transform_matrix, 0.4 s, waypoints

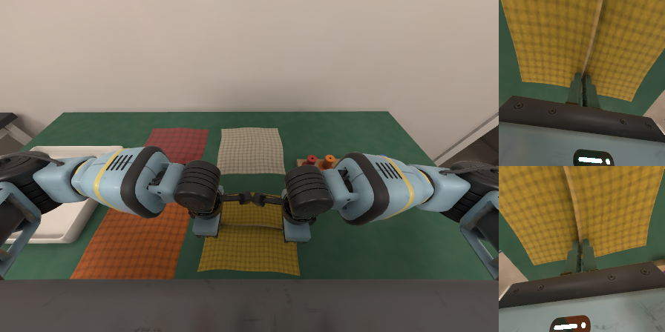R 343 -101 13, 0 0 -100, 100 -4 0, 6. L 355 91 13, 0 0 -100, -100 5 0, 5. Base. Head 0 52. Camera 197 0 479, 62 0 -79, 0 -100 0
right matrix: 0.040 0.999 0.002 0.343 0.999 -0.040 0.002 -0.101 0.003 0.001 -1.000 0.013; gripper: 0.006
left matrix: -0.052 -0.999 0.003 0.355 -0.999 0.052 -0.001 0.091 0.001 -0.003 -1.000 0.013; gripper: 0.005
base: 0.000 0.000 0.000
head: 0.001 0.906

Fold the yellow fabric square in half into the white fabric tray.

right matrix: 0.041 0.999 0.003 0.344 0.999 -0.041 0.003 -0.101 0.003 0.002 -1.000 0.013; gripper: 0.001
left matrix: -0.043 -0.999 0.003 0.356 -0.999 0.043 0.000 0.091 0.000 -0.003 -1.000 0.013; gripper: 0.000
